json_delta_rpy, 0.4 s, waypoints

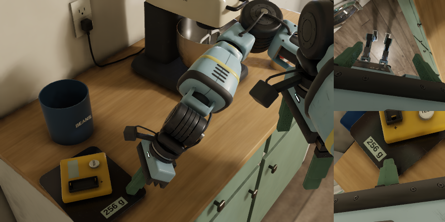R 625 -231 36, 56 9 -82, 16 -99 0, 0. L 359 -70 303, 0 0 -100, 0 -100 0, 110. Camera 595 307 723, -7 -76 -65, -100 9 0

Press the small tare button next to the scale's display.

{"right": {"position": {"x": 0.0, "y": 0.0, "z": -8.0}}, "left": {"position": {"x": -0.1, "y": 0.0, "z": 0.0}}}
